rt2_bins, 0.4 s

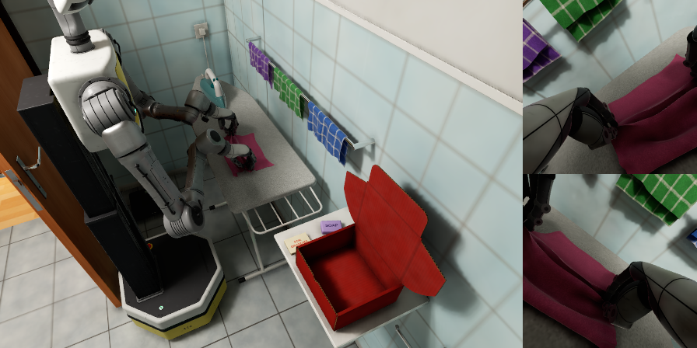R 473 -72 34, 10 0 -100, 100 -1 10, 2, tips 18 46 129, 24 63 133, 7 67 133, -11 67 132. L 484 137 64, 5 0 -100, -100 0 -5, 0, tips 18 -48 132, 25 -61 135, 6 -60 134, -11 -57 131. Base. Camera 183 -1079 999, 24 67 -70, 92 -39 -6

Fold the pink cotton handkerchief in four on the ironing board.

0 129 128 125 128 128 128 244 128 124 130 128 128 129 128 128 129 128 125 128 128 128 128 128 128 128 255 128 128 128 128 128 128 128 128 128 128 128 128 128 128 128
